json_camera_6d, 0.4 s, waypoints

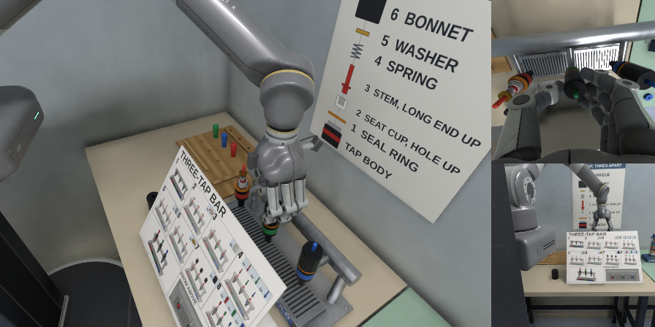R 61 91 649, -3 80 60, 40 56 -73, 36, tips 0 -27 175, 30 20 176, 0 32 178, -30 21 176. Camera 703, 6 -76 -65
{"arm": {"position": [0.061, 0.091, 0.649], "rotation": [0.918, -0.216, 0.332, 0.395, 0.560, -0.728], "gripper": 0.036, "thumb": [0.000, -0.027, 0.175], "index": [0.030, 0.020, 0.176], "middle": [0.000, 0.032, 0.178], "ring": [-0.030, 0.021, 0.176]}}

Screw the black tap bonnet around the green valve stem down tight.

{"arm": {"position": [0.063, 0.092, 0.649], "rotation": [0.933, 0.270, -0.239, -0.351, 0.536, -0.768], "gripper": 0.021, "thumb": [0.000, -0.022, 0.173], "index": [0.030, 0.023, 0.176], "middle": [0.000, 0.023, 0.176], "ring": [-0.030, 0.022, 0.177]}}
